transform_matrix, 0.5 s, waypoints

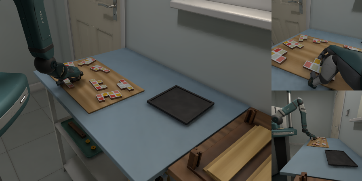R 163 466 10, -33 42 -85, 79 62 0, 34, tips 15 13 110, 15 81 111, 6 44 74. Base. Camera 505 -426 518, -3 86 -52, 100 5 2
matrix: -0.525 0.786 -0.328 0.163 0.665 0.618 0.418 0.466 0.531 0.001 -0.847 0.010; gripper: 0.034; thumb: 0.015 0.013 0.110; index: 0.015 0.081 0.111; middle: 0.006 0.044 0.074
base: 0.000 0.000 0.000

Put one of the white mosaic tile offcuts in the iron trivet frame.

matrix: -0.525 0.785 -0.329 0.163 0.665 0.619 0.418 0.464 0.532 0.000 -0.847 0.009; gripper: 0.029; thumb: 0.015 0.017 0.108; index: 0.016 0.077 0.108; middle: 0.006 0.044 0.073
